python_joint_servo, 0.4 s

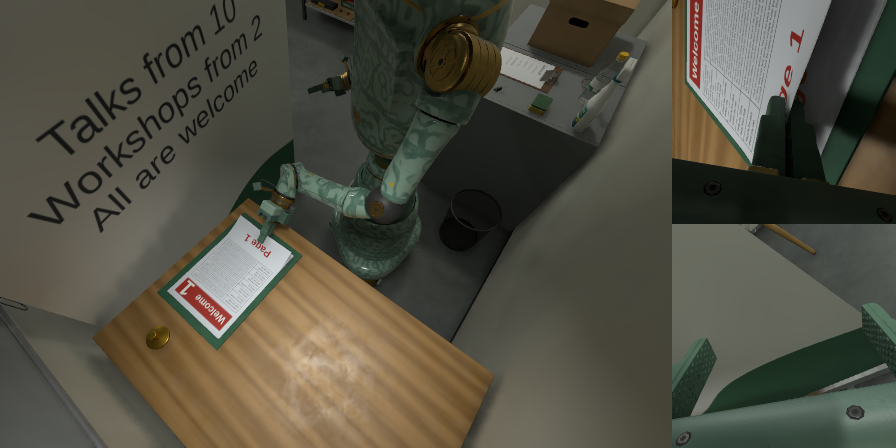R joints -39 54 -42 108 83 87 146, 162 -410 35, 79 -41 -45, -61 -59 -53, 110. L joints 29 19 -61 81 9 -97 -143, 500 203 35, 63 45 -63, -51 -37 -77, 2. Torso joints 398. Base. Camera 419 674 861, -15 -48 -87, -96 29 1
right.servo_j([-0.687, 0.943, -0.731, 1.876, 1.453, 1.511, 2.549])
right.gripper.move(0.110)
left.servo_j([0.500, 0.327, -1.069, 1.412, 0.151, -1.694, -2.504])
left.gripper.move(0.002)
torso.move(0.398)
base.move(0.000, 0.000, 0.000)

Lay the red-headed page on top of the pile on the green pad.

left.servo_j([0.500, 0.329, -1.068, 1.416, 0.154, -1.695, -2.506])
left.gripper.move(0.013)
